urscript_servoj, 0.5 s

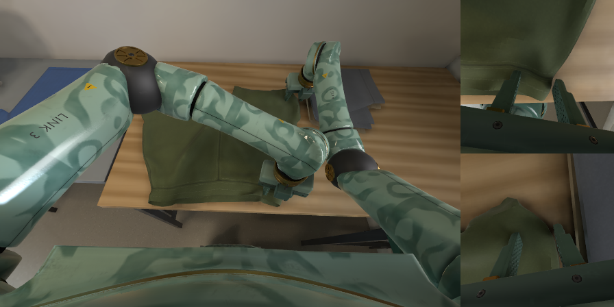R joints 54 3 -8 68 150 110 151, 675 -228 801, 34 0 -94, 0 -100 0, 44. L joints 95 -12 -108 95 111 -86 118, 309 -121 799, -7 0 -100, -27 -96 2, 44. Torso joints 254. Base. Camera 168 1 1270, 49 1 -87, 2 -100 0
servoj([0.9493, 0.0542, -0.1351, 1.1861, 2.6220, 1.9204, 2.6299]) # right
rq_move(153) # right
servoj([1.6628, -0.2114, -1.8905, 1.6637, 1.9325, -1.4977, 2.0567]) # left
rq_move(152) # left
set_torso([0.254])
set_base([0.000, 0.000, 0.0000])

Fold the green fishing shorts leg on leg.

servoj([0.9499, 0.0543, -0.1352, 1.1845, 2.6221, 1.9195, 2.6301]) # right
servoj([1.6518, -0.2142, -1.8983, 1.6564, 1.9217, -1.4919, 2.0533]) # left
rq_move(166) # left
set_base([0.000, 0.000, -0.0001])
